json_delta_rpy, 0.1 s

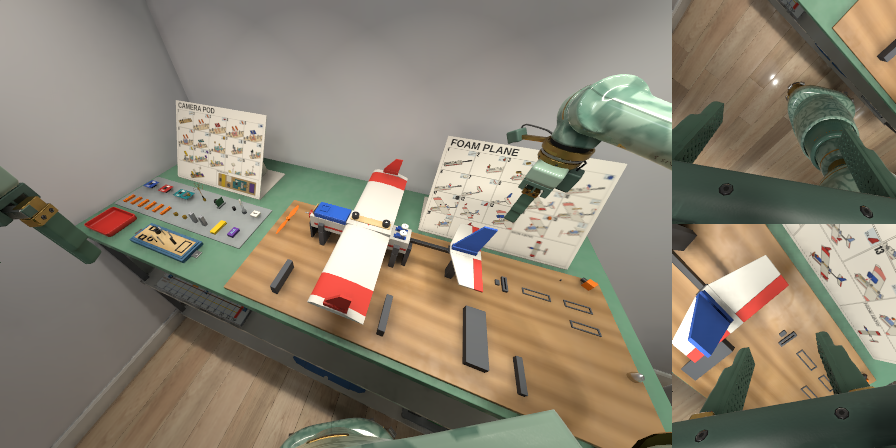R 460 -462 228, 1 0 -100, 57 -82 0, 60. L 365 341 330, 0 0 -100, 0 -100 0, 110. Base. Head -8 46. Camera 150 -11 563, 69 -10 -72, -14 -99 0

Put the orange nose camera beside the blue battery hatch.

{"right": {"position": {"x": -8.6, "y": -23.8, "z": -12.9}, "rotation": {"roll": -0.1, "pitch": 0.0, "yaw": -1.7}}}
